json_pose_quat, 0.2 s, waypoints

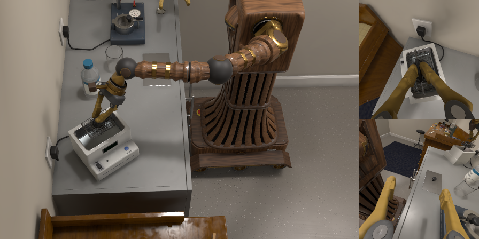R 379 -66 174, -13 89 -44, 99 13 -3, 100. L 669 514 213, 50 35 -79, 57 -82 0, 5. Camera 495 1455 1615, -6 -55 -83, -100 6 4
{"right": {"position": [0.379, -0.066, 0.174], "rotation": [0.407, -0.565, -0.632, -0.340], "gripper": 0.100}, "left": {"position": [0.669, 0.514, 0.213], "rotation": [0.098, -0.902, -0.284, -0.311], "gripper": 0.005}}

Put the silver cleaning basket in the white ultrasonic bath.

{"right": {"position": [0.379, -0.065, 0.174]}, "left": {"position": [0.669, 0.514, 0.209], "rotation": [0.099, -0.901, -0.284, -0.311], "gripper": 0.000}}
